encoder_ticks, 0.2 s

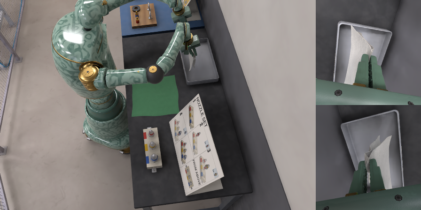R joints 103 13 -86 72 108 -104 0, 626 -56 202, 35 0 -94, -94 -1 -35, 7. L joints 95 31 -74 85 106 -111 -3, 620 173 204, 36 -1 -93, 93 1 36, 3. Torso joints 314. Base. Camera 352 -1054 1402, 2 50 -87, 99 -12 -4
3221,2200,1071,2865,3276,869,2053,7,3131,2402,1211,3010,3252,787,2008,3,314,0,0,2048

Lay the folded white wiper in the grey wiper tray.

3192,2152,1095,2725,3148,962,1927,4,3106,2332,1242,2874,3107,888,1887,5,314,0,0,2048
